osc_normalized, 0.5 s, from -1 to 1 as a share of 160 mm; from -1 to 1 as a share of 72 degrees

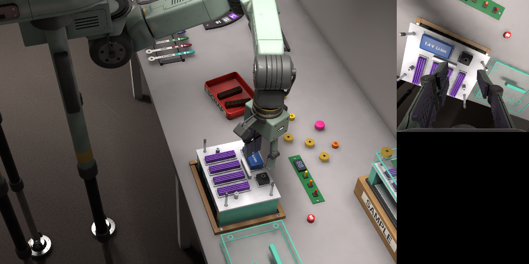R 488 -415 163, 0 0 -100, 39 -92 0, 46. Base. Camera 110 -1181 1135, 20 66 -73, 96 -28 0

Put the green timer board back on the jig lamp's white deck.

[0.271, 0.071, 0.000, 0.005, 0.000, 0.283, 0.23, 0.000, 0.000, 0.000]
